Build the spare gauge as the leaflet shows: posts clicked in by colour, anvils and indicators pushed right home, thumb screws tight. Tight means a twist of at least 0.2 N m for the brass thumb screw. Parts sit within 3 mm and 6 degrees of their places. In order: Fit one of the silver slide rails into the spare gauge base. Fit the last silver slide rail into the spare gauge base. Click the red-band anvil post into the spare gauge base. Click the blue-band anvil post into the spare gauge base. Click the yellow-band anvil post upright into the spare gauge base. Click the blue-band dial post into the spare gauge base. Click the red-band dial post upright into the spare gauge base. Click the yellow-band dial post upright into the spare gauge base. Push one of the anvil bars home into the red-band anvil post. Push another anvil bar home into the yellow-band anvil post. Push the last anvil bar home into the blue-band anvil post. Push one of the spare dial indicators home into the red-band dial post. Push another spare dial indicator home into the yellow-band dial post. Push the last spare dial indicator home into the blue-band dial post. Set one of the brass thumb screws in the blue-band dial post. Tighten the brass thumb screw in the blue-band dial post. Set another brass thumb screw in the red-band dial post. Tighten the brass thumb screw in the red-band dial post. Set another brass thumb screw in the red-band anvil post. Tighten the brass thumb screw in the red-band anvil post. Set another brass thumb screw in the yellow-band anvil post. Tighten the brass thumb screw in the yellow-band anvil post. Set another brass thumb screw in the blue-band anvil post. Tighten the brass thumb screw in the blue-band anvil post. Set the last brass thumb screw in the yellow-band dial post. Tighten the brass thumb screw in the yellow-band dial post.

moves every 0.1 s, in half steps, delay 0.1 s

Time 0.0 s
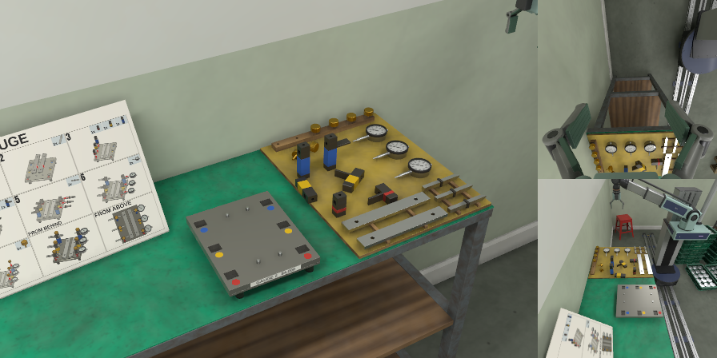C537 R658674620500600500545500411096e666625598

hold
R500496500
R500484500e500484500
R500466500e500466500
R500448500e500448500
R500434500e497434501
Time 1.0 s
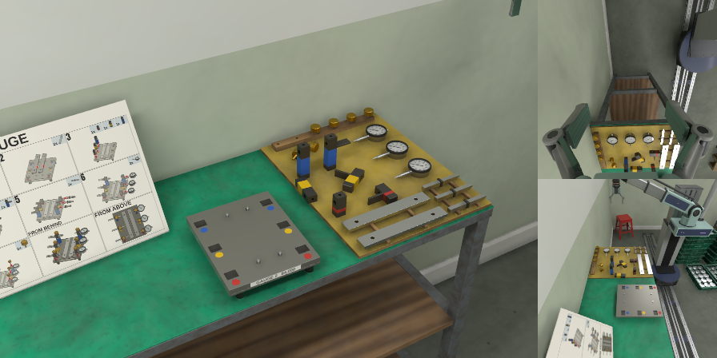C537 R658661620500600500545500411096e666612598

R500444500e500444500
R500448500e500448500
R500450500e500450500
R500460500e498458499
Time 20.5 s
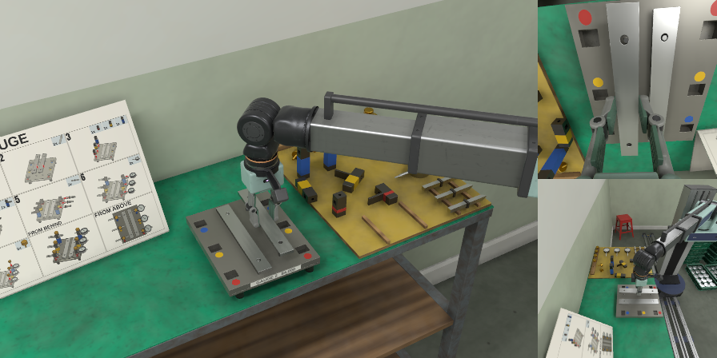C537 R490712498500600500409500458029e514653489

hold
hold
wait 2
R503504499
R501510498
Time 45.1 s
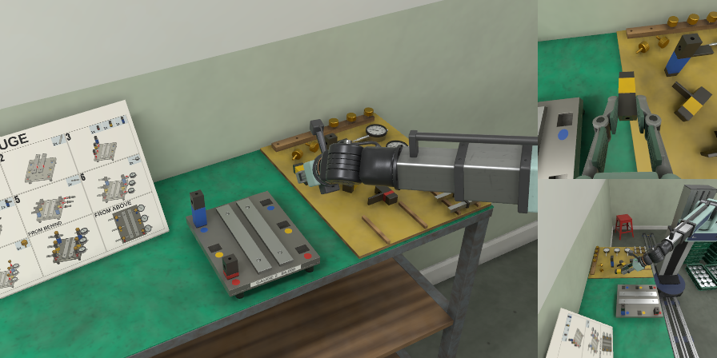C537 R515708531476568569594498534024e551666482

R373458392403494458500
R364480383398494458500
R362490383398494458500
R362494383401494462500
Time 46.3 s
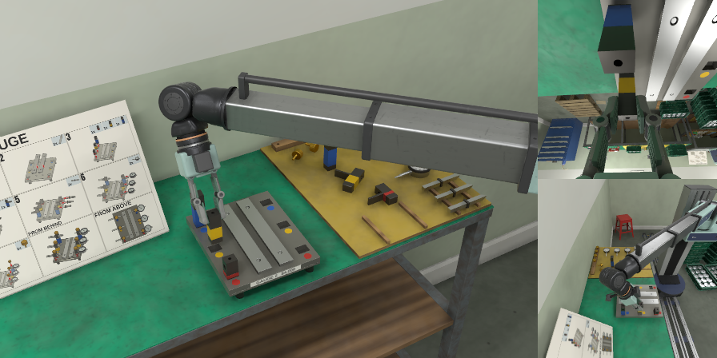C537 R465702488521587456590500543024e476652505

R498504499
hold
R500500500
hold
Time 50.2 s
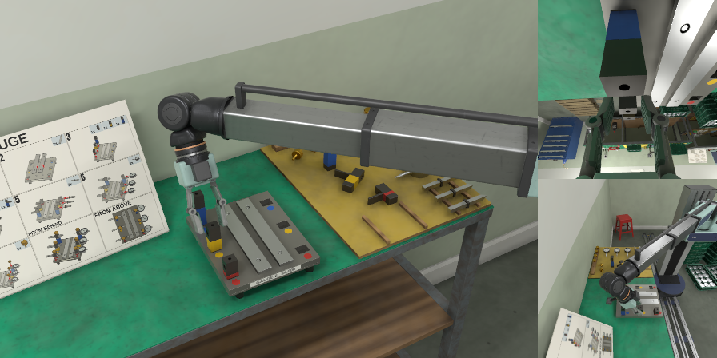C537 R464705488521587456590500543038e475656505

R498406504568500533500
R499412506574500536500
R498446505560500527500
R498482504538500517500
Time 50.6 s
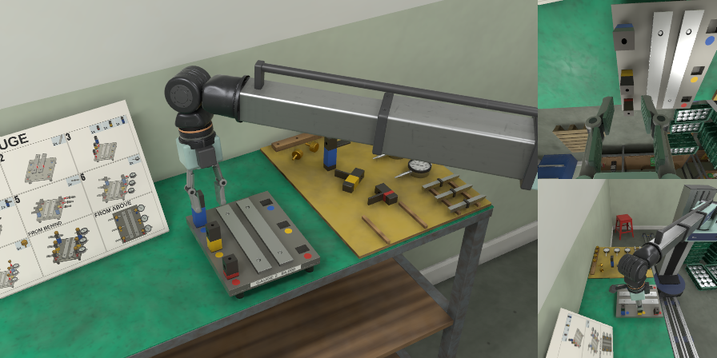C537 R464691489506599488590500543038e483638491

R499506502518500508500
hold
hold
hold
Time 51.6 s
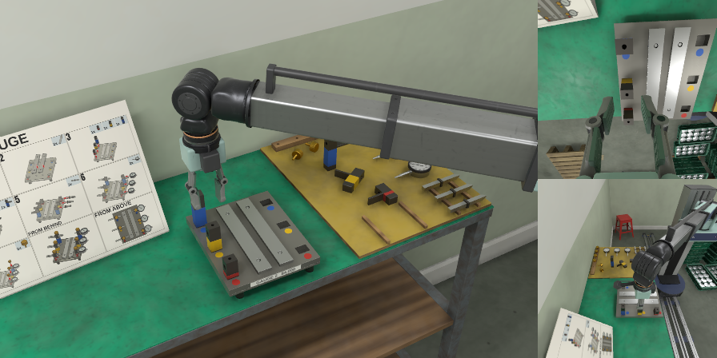C537 R465691489500600500590500543038e488635483

B454500499
B452500499
B460500500
B476500500
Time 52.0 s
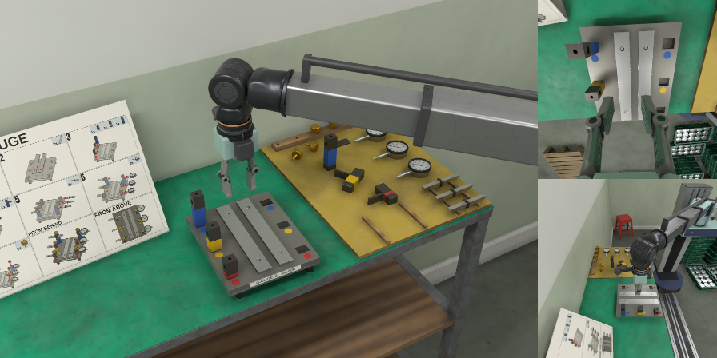C537 R481690498500600500591500542038e503635491

hold
hold
hold
hold
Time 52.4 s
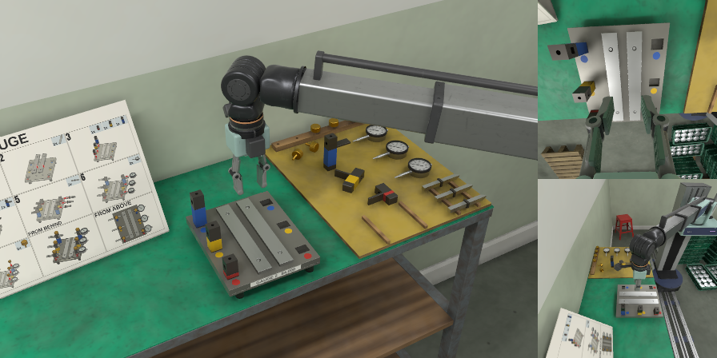C537 R484690499500600500591500543038e509635493

hold
hold
R513494519
R530490540500500500504
R553488572
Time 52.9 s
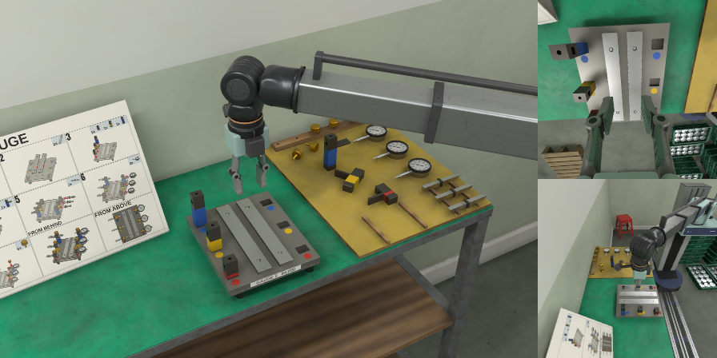C537 R484690500500600500591500543038e508635494

R570492598
R585496618500498500500
R593500628
R597500634
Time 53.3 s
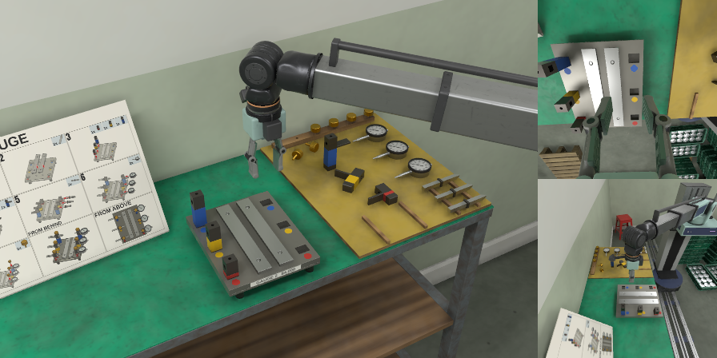C537 R494689513500600500590500543042e518634505

R599500635500498500500
R598500637
R599502635
R597504634503498499500
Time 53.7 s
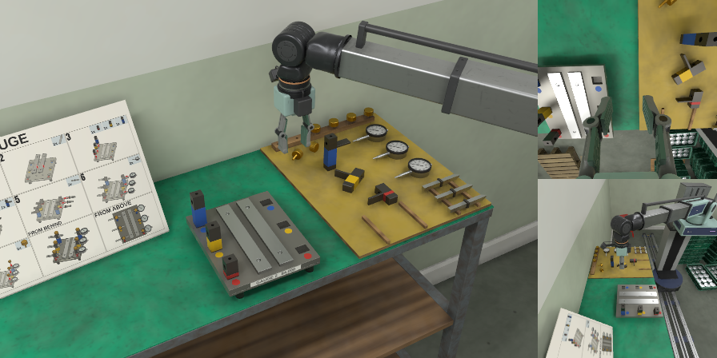C537 R510689535500600499590501544042e532634524

R593510630
R583522617
R570536598500498500500
R548548564
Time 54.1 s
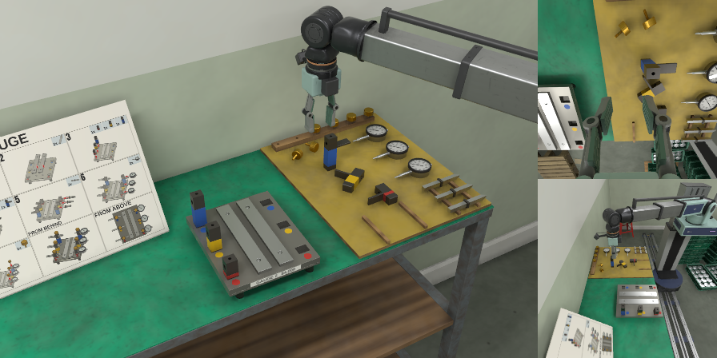C537 R525690556500600500590500544042e546635542

R526550536
R509540513
R503524503
hold
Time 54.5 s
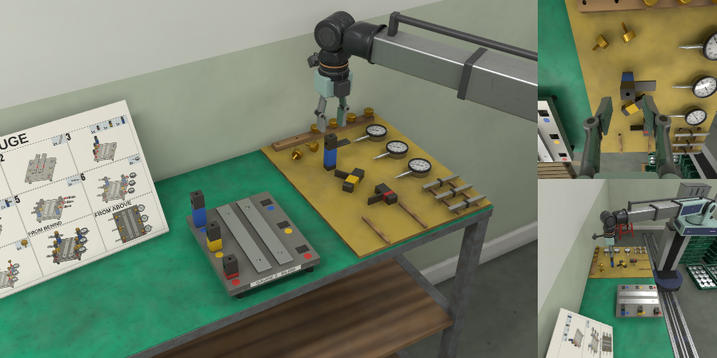C537 R531698564500600499589501545042e551642550

R500504500
hold
hold
hold
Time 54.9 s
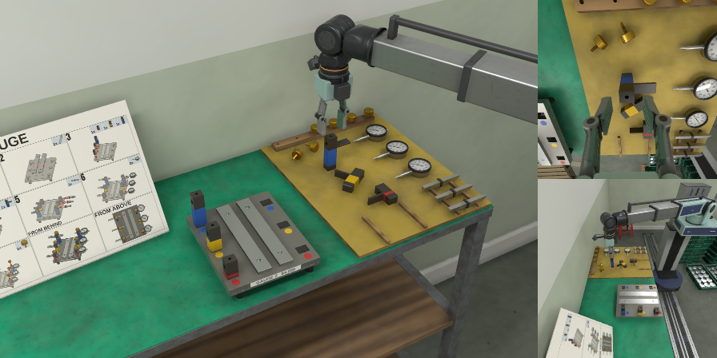C537 R531699564500600500589500545042e551643550

hold
hold
R498500499
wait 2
R498520499
R498540499
R498556499
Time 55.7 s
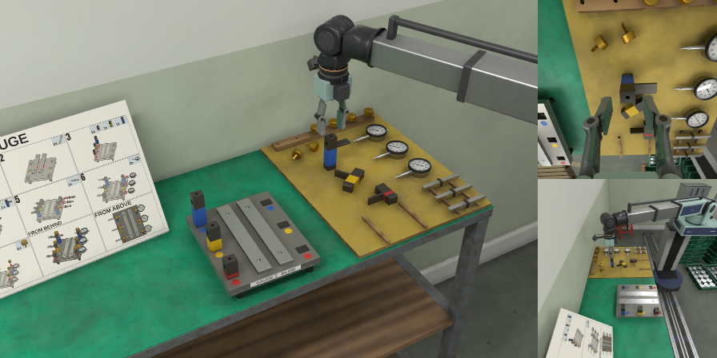C537 R531699564500600500589500545042e551643549

R500558500
R500542500
hold
hold
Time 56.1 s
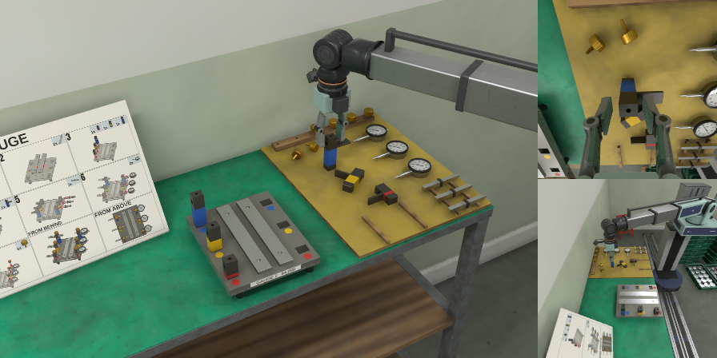C537 R530708564500600500589500545042e551651549

R500502500500500500460
R500500500500500500460
R500500500500500500460
R500500500500500500460
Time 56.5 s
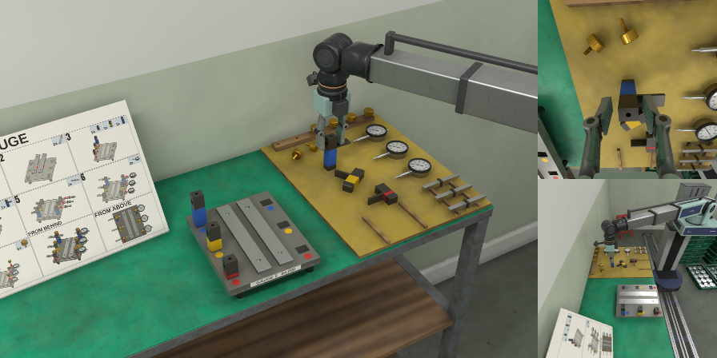C537 R530709564500600500589500545041e551652549

hold
R500500500
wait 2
R500474500
R496448494
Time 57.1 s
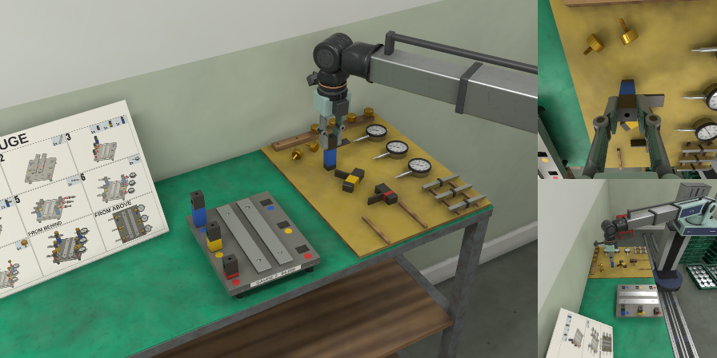C537 R531709564500600500589500545024e551652549

R477424474
R453418448
R424434420500502500500
R406456398
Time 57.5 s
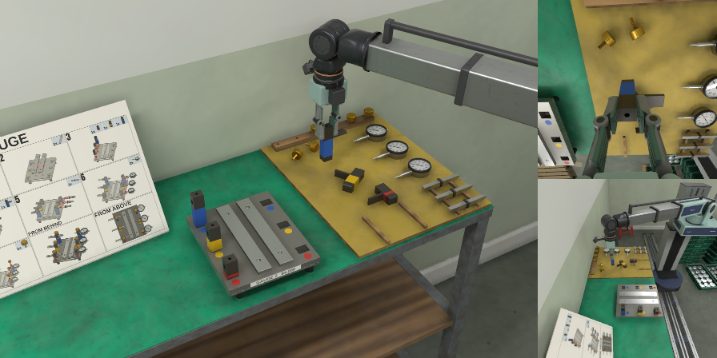C537 R526698560500600500589500545024e548644547

R395476387
R391488382500502500500
R391494382
R394498384500502500500
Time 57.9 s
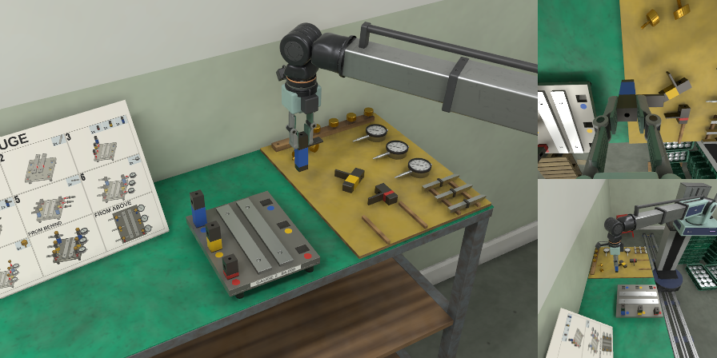C537 R510694542500600500590500544024e534639532

R404498393
R417502407500502500500
R441512436
R465524462
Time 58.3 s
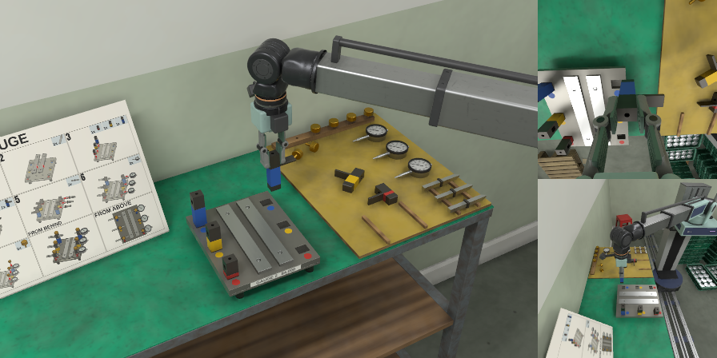C537 R495695525500600500590500543024e519639517

R484524482
R494516493
hold
hold
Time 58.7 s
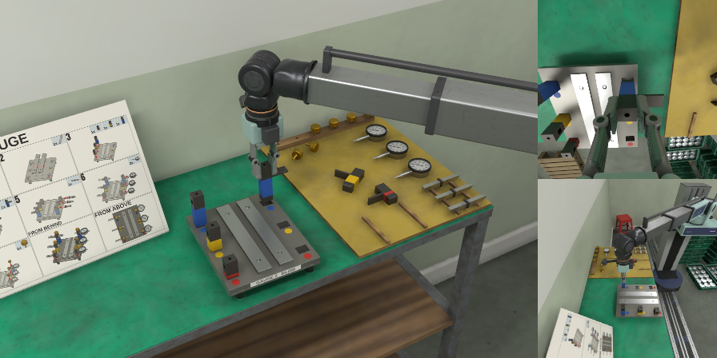C537 R491698522500600500590500543024e515642513

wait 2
R500504500
R502512501499500502500
R502518501
R502520501
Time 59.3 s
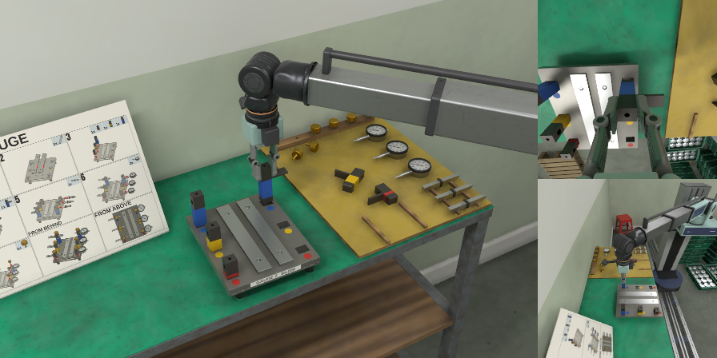C537 R491699522500600500590500543024e515643513

R500518500
R500516500
R500516500
R500516500
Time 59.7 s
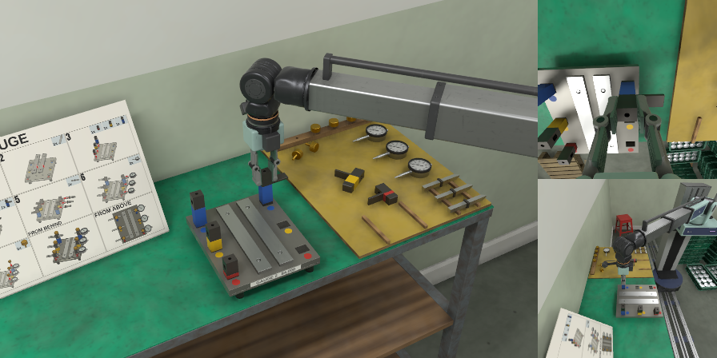C537 R491703522499600500590501543024e515646513

R500518500
R500522500
R500524500
R500520500
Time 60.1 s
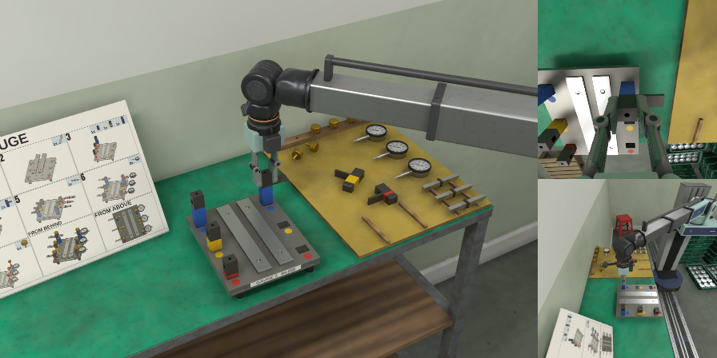C537 R492704522499600500590501543024e515647513

R498508499
R498494499
R498490499
hold
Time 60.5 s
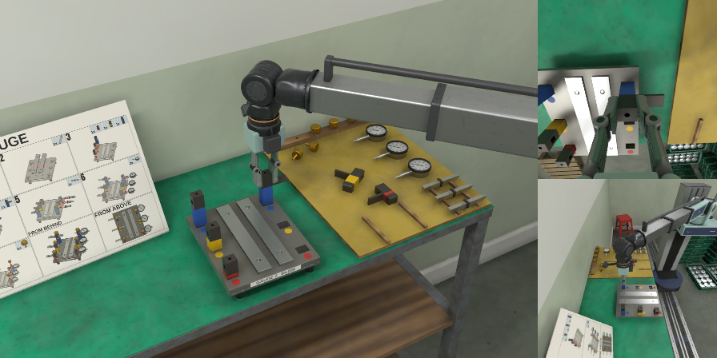C537 R492704522499600500590501543024e515647513

hold
hold
R498496499501500498514
R498500499
hold
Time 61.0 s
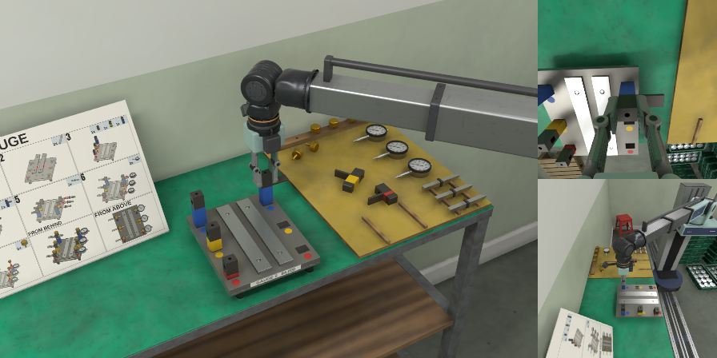C537 R492704522499600500590501543024e515647513

hold
R500504500
hold
hold
hold
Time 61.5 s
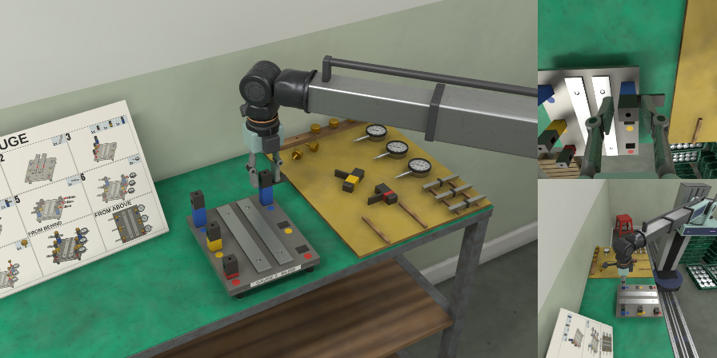C537 R491704522500600500590500543038e515647513

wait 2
R500472500
R505444502498500499500
R527412508493498497500
R557400515487498494503
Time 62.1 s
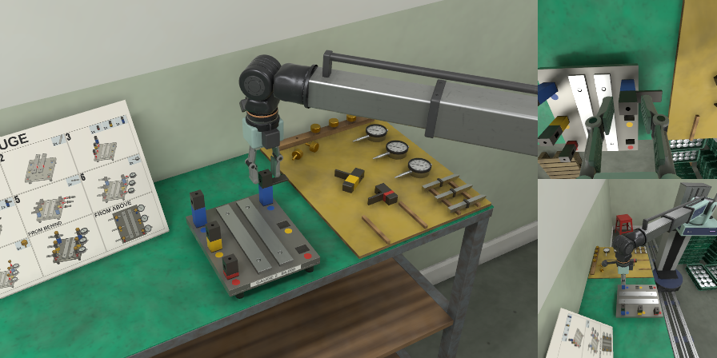C537 R492699522500600500590500543038e515644513

R599414525482498492500
R632438533479498488500
R654466537475498487500
R664486539474498486500
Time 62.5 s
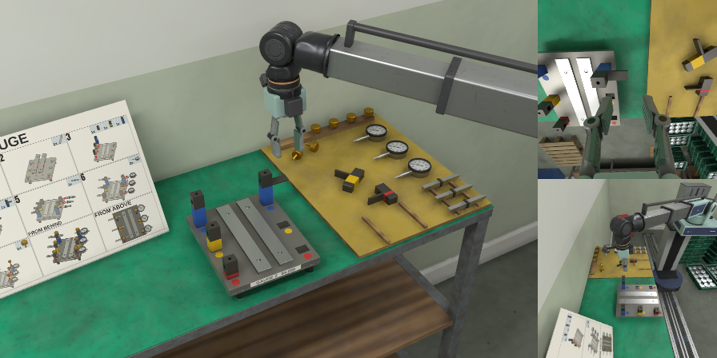C537 R507686526505599490590500544041e525632520

R668496541472498485500
R668502541472498485500
R665516542473498488500
R657536541475498491500
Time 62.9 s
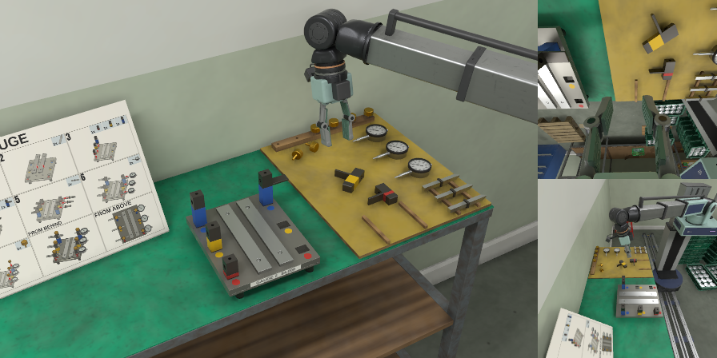C537 R534685532512596475589500545041e545632532

R635572533477498492500
R607602526478498490500
R570620516481498489500
R540622509482498487500
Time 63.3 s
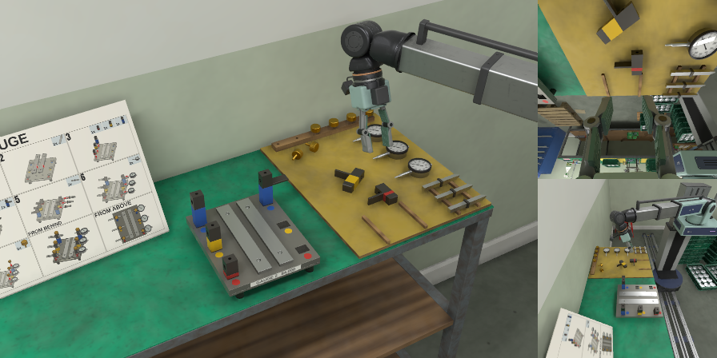C537 R555697538517591463589502546041e564643542

R518604504485498489500
R504580500489498491500
R500550500
R500528500
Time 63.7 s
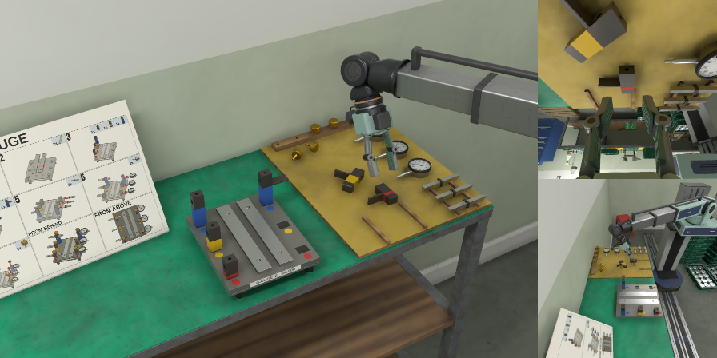C537 R558713538522587456589501546041e565660548

hold
hold
hold
hold
R500520500
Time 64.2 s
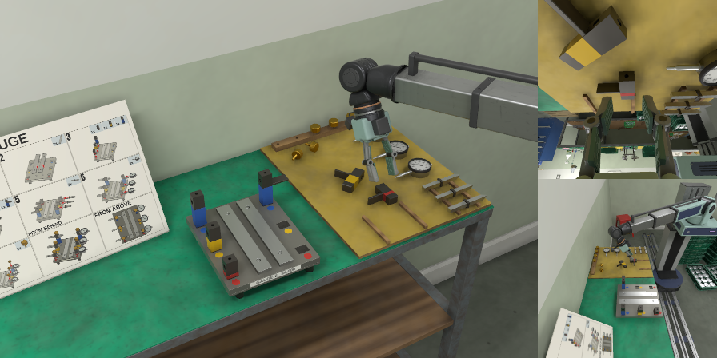C537 R558715538523587456589500547041e565664548

R500538500
R500556500
R500558500
R500542500
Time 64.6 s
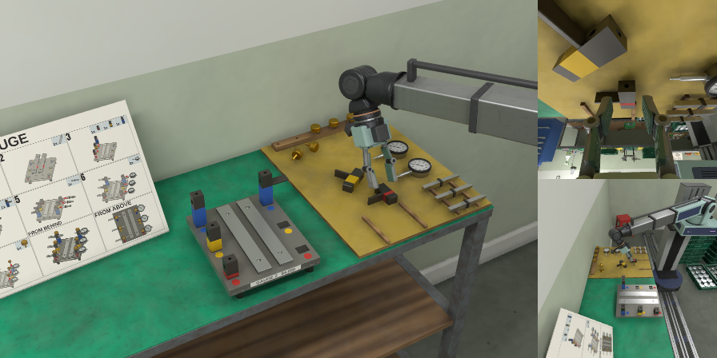C537 R558721538523587456589500547041e565668548

R500524500
hold
R500502500500500500460
hold
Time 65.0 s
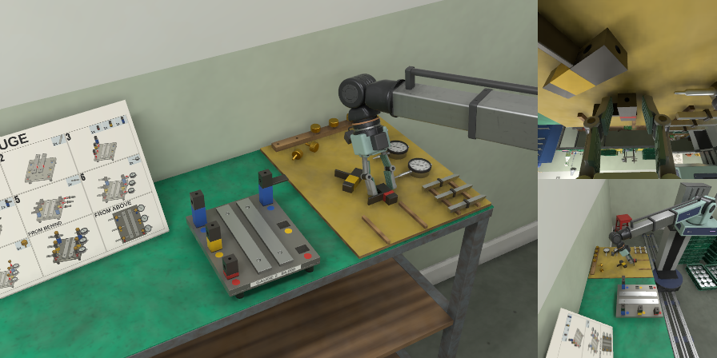C537 R558725538523587456589500547041e565673548

hold
hold
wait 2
R498472499509504495500
R495446498522510490500
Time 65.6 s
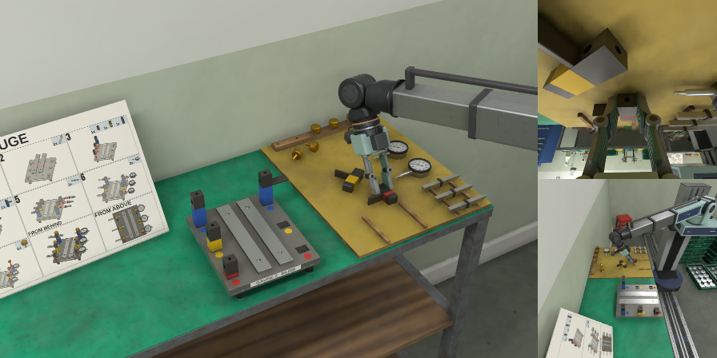C537 R558725538523587456588500547023e564673548

R476428489558526478500
R457430478592542467500
R437448469619556466500
R426464464633562473500
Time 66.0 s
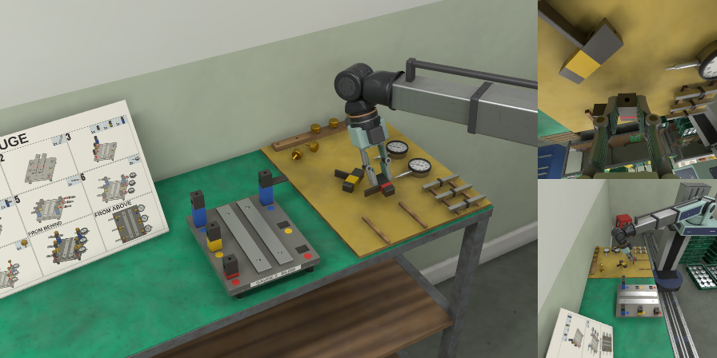C537 R556717537528593475592481534023e560662537

R423480463641562485500
R421486462643560495500
R415490459644552506500
R413494459637544514500
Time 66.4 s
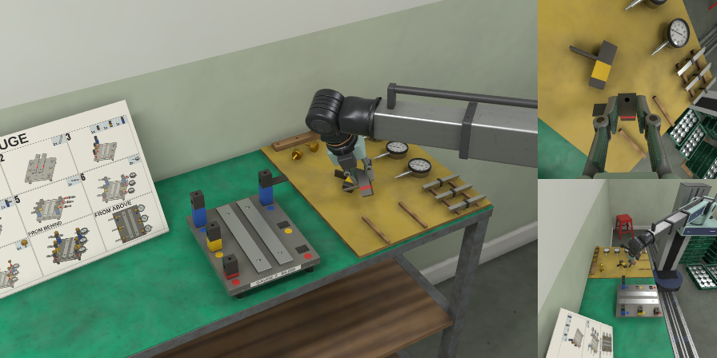C537 R544712532542585532591464479024e544662504

R429508463607528516500
R452520474573516513500
R477524487
R490518493516504503500
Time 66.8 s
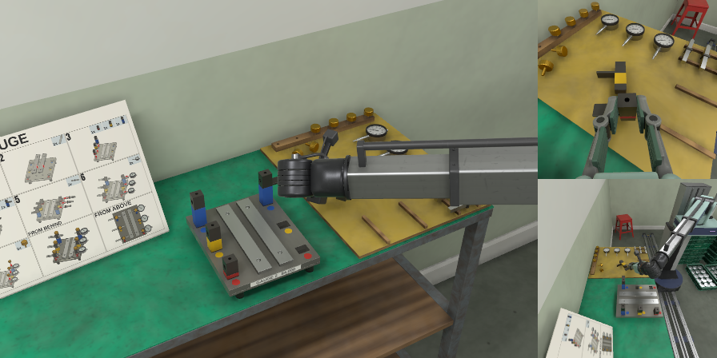C537 R533713526547554570585495447024e530678481

hold
hold
hold
R500500500
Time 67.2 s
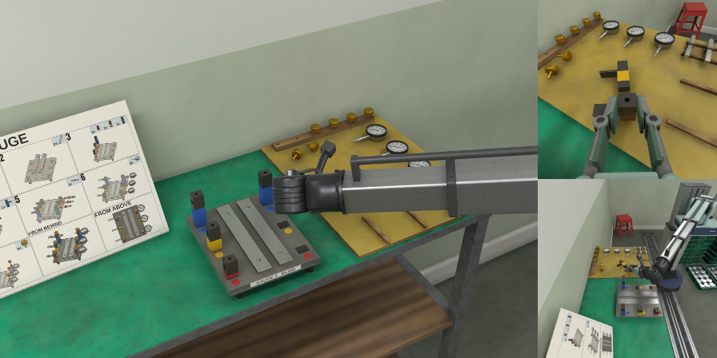C537 R531715525547550572584500445023e528682479

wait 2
R502506501
R502512501
R502518501
R500516500
R500512500
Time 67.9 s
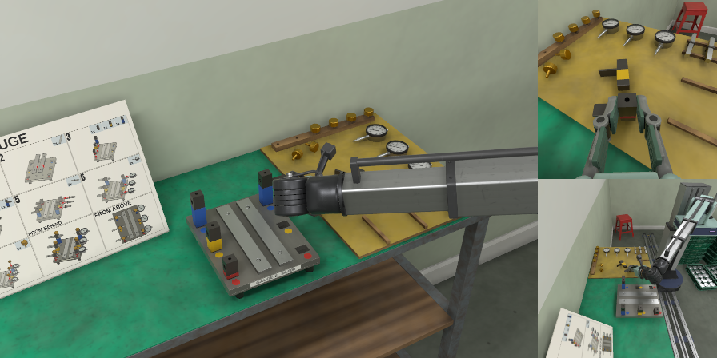C537 R531717525547550572584500445023e528683479

hold
hold
R500502500500500500516
hold
hold
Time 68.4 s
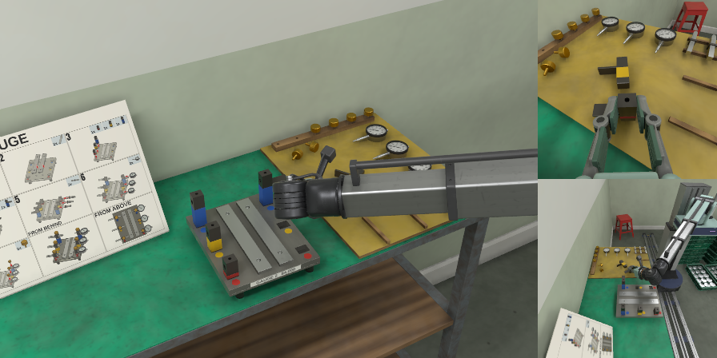C537 R531718525547550572584500445023e528685479

hold
hold
R500500500
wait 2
R500478500
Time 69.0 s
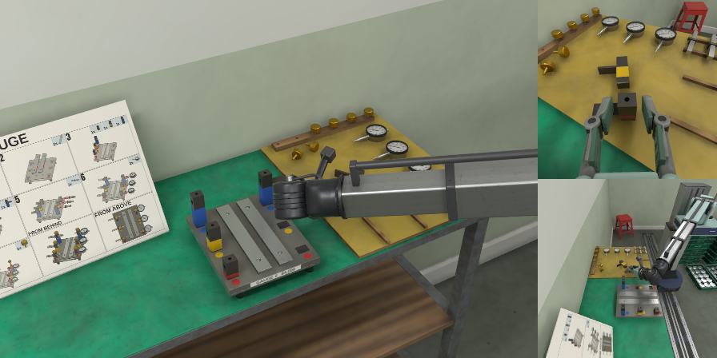C537 R531718525547550572584500445040e528685479

R500458500497500503503
R498442499472500518500
R499444497444500536500
R500450500419500553500
